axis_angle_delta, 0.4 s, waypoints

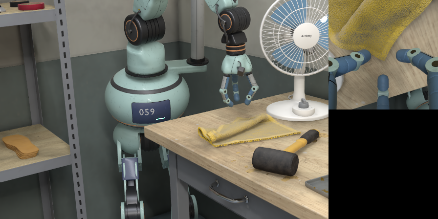R 384 245 873, -2 4 -100, -58 -81 -2, 42, tips 0 -29 146, 26 15 147, -25 14 146. Camera 1977 -165 1337, -95 11 -28, 12 99 -5

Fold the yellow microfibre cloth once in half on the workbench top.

position: -0.2 0.6 -5.8; rotation: -0.65 -0.48 0.59 3.6; gripper: 4.2; index: 0.0 0.0 0.0; middle: -0.1 0.1 0.0
